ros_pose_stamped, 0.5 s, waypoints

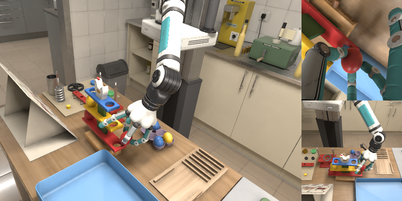R 565 475 137, 34 -25 -91, 27 95 -16, 35, tips 0 -26 146, 94 -30 143, 15 20 146, -15 21 146, -93 -30 144. Base. Camera 876 994 657, -52 -68 -52, -83 56 9
pose: {position: {x: 0.5645, y: 0.4750, z: 0.1371}, orientation: {x: 0.119, y: 0.969, z: -0.106, w: 0.189}}
gripper: {position: 0.0348}
thumb: {thumb_x: 0.0000, thumb_y: -0.0258, thumb_z: 0.1458}
index: {index_x: 0.0942, index_y: -0.0305, index_z: 0.1433}
middle: {middle_x: 0.0147, middle_y: 0.0204, middle_z: 0.1456}
ring: {ring_x: -0.0146, ring_y: 0.0206, ring_z: 0.1459}
little: {little_x: -0.0925, little_y: -0.0305, little_z: 0.1440}
base: {forward: 0.0000, left: 0.0000, turn_left: 0.000}

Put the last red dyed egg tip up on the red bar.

pose: {position: {x: 0.5731, y: 0.4657, z: 0.1311}, orientation: {x: 0.147, y: 0.966, z: -0.092, w: 0.191}}
gripper: {position: 0.0202}
thumb: {thumb_x: 0.0000, thumb_y: -0.0177, thumb_z: 0.1421}
index: {index_x: 0.0948, index_y: -0.0305, index_z: 0.1428}
middle: {middle_x: 0.0108, middle_y: 0.0142, middle_z: 0.1426}
ring: {ring_x: -0.0108, ring_y: 0.0147, ring_z: 0.1433}
little: {little_x: -0.0924, little_y: -0.0305, little_z: 0.1441}
base: {forward: -0.0002, left: 0.0002, turn_left: 0.000}
